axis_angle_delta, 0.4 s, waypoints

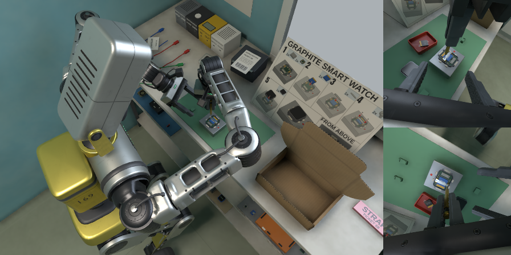R 429 46 125, 0 0 -100, -76 65 0, 8. L 386 96 104, 47 -63 -61, -80 -60 0, 70. Base. Camera 90 -458 1017, 22 45 -86, 85 -52 -5

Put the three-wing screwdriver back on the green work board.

right position: 0.0 0.0 -0.2; rotation: 0.00 0.00 -1.00 20.0; gripper: 0.0
left position: 0.0 0.0 0.0
base: 0.0 0.0 0.0
